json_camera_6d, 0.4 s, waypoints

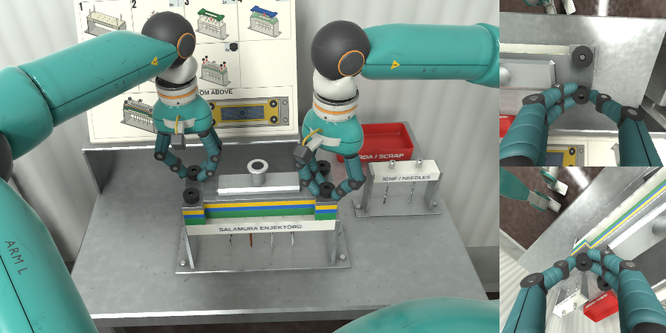R 122 33 712, 5 75 66, -78 -39 49, 16, tips 0 -17 145, 12 14 146, -12 17 147. L -96 5 760, 5 75 66, -100 3 4, 15, tips 0 16 145, 12 -16 146, -12 -16 146. Base. Camera 692, -5 -75 -66
{"right": {"position": [0.122, 0.033, 0.712], "rotation": [-0.622, 0.541, -0.565, -0.781, -0.385, 0.491], "gripper": 0.016, "thumb": [0.000, -0.017, 0.145], "index": [0.012, 0.014, 0.146], "middle": [-0.012, 0.017, 0.147]}, "left": {"position": [-0.096, 0.005, 0.760], "rotation": [-0.012, 0.666, -0.746, -0.999, 0.031, 0.044], "gripper": 0.015, "thumb": [0.000, 0.016, 0.145], "index": [0.012, -0.016, 0.146], "middle": [-0.012, -0.016, 0.146]}, "base": [0.000, 0.000, 0.000]}

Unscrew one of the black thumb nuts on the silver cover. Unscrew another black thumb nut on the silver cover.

{"right": {"position": [0.123, 0.032, 0.713], "rotation": [-0.045, 0.664, -0.746, -0.998, 0.007, 0.066], "gripper": 0.002, "thumb": [0.000, -0.015, 0.144], "index": [0.012, 0.013, 0.146], "middle": [-0.012, 0.015, 0.146]}, "left": {"position": [-0.095, 0.005, 0.759], "rotation": [0.579, 0.520, -0.628, -0.814, 0.417, -0.405], "gripper": 0.002, "thumb": [0.000, 0.014, 0.144], "index": [0.012, -0.014, 0.146], "middle": [-0.012, -0.014, 0.146]}, "base": [0.000, 0.000, 0.000]}
